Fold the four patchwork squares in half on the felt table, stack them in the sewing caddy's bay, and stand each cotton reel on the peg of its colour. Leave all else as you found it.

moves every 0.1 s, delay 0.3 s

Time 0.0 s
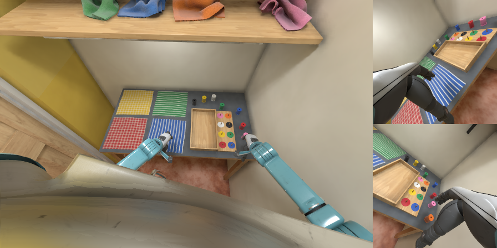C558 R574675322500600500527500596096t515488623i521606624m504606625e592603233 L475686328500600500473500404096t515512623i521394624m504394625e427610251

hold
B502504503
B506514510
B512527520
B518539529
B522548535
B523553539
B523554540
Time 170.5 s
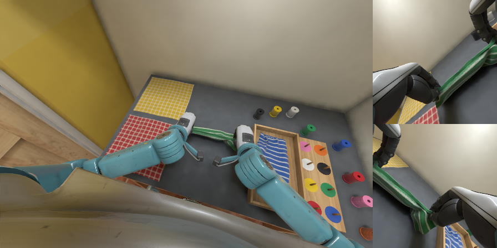C558 R549628311508596527526472592000t517543623i521554625m506551623e590605225 L505628324508596527474528408000t513455621i521446625m504446624e425606271

R501468503492500502500 L501468503493500503500
R501470502493500501500 L500470502494500502500
R500476501495499501500 L500477501495500501500
R500484500 L500485501
R500493500 L500492500499501501500
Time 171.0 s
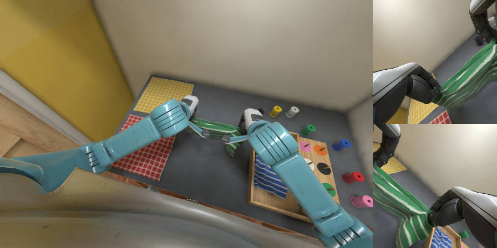C558 R550611313504599515527485595000t517544623i521555625m506551624e588602239 L505611326504599514473515405000t514455622i521446625m504446624e434603282

R500497501499500500500
hold
hold
hold
B500500498
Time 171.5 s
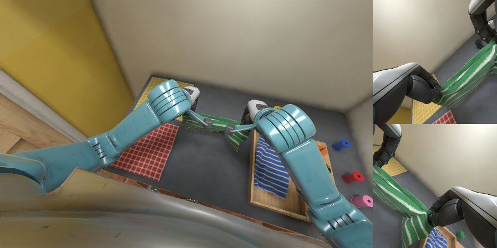C558 R550604313503599510527490596000t517544623i521555625m506551624e586600245 L505604326503599510472510404000t514455622i521446625m504446624e439601286

B500501490
B499502477
B498504464
B498505453
B498506444
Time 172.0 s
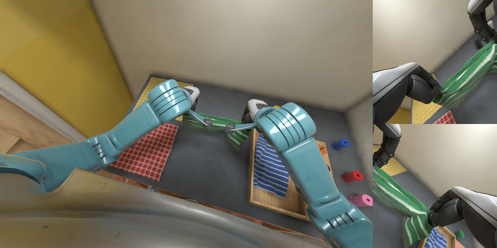C558 R550604313503600510527490596000t517544623i521555625m506551624e586600245 L505604326503599510472510404000t514455622i521446625m504446624e439601286

B498507436
Rt503531482 B498507430
B498507425
B497508424
B497508424
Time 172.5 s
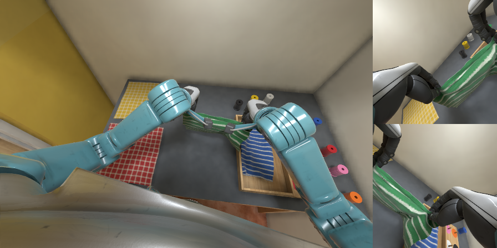C558 R550604313503600509527490596000t517544623i521555625m506551624e586600245 L505604326503599510472510404000t514455622i521446625m504446624e439601286

R500500499 B497508427
B498507432
B498506439
B498505448
B498504458
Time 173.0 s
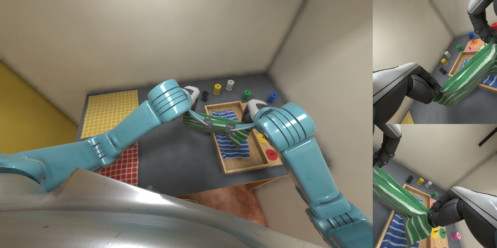C558 R550604313503600509527490596000t517544623i521555625m506551623e586600245 L505604326502599510472510404000t513455621i521446625m504446625e439601286

B499503469
B500502482
hold
hold
hold
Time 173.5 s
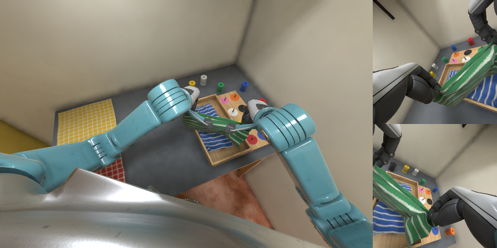C558 R550604313503600510527490596000t518544623i521555625m506551623e586600245 L505604326503599510472510404000t513455621i521446625m504446625e439601286

hold
R500500500 L500500500
hold
hold
hold
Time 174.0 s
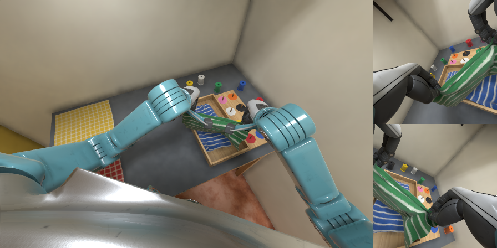C558 R550604313503600509527490596000t518544623i521555625m506551623e586600245 L505604326503599510472510404000t513455621i521446625m504445625e439601286

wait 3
L501500502500501500500
R501500501500501500500 L501500504500502500500
R502500501500503501500 L502500506500503500500
R502500502500504501500 L504500509500504500500
R503500502501506501500 L507500513500507500500
R504500503501507501500 L508500517500509500500
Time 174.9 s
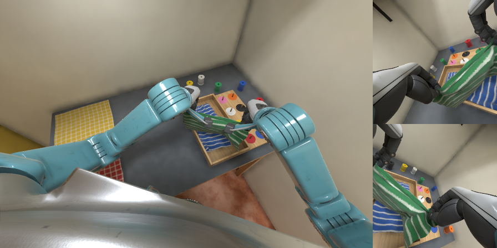C558 R550604314503600509528490596000t518544623i521555625m506551623e586600245 L506604327503599510471510405000t513455621i521447625m504445625e439601286

R504500503501508502500 L510500520500510500500
R504500504501509502500 L511500521500511500500
R505500504501510502500 L512500522500512499500
R505500504501510502500 L513500522500512499500
R504500505501510502500 L514500522500512500500t507472485
